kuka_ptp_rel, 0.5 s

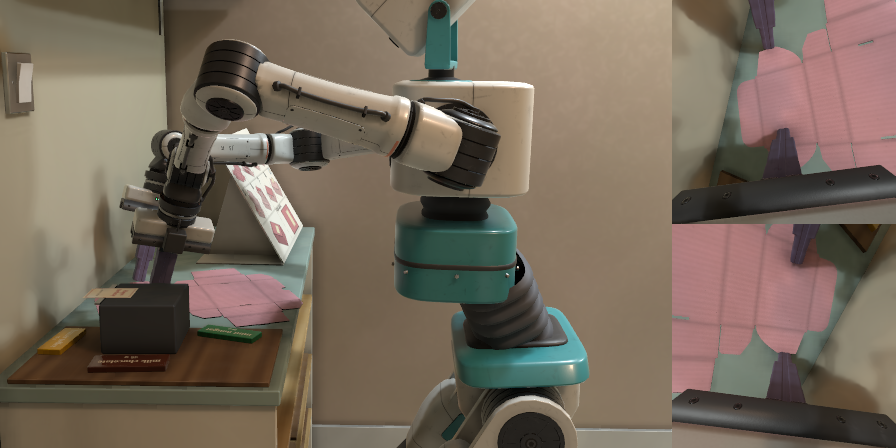R joints 77 24 -74 64 -103 78 -80, 635 -127 21, 20 21 -96, 85 44 28, 0. L joints 109 15 -126 91 -87 46 10, 550 33 16, 31 -15 -94, -87 -44 -22, 0. Torso joints 288. Base. Camera 104 1290 412, 10 -98 -19, -99 -10 1

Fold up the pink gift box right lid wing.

R: PTP_REL {A1 1.22, A2 -0.44, A3 0.90, A4 1.17, A5 1.53, A6 1.99, A7 1.20}
R: GRIP(0.5)
L: PTP_REL {A1 -0.08, A2 -0.05, A3 0.02, A4 -0.15, A5 0.08, A6 0.03, A7 -0.13}
